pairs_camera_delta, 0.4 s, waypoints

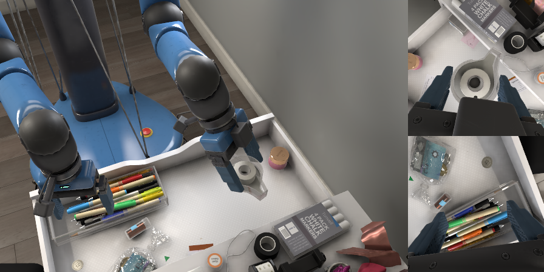R -244 148 792, 7 69 72, -100 10 1, 94. L 83 69 772, 42 76 50, -52 65 -55, 73. Camera 1385, 1 -64 -77

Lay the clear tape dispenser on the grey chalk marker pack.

R: position x=+0 y=+0 z=+0 | L: position x=+102 y=+80 z=-59 rotation rx=-0.4 ry=+12.9 rz=+15.0 grip=-6
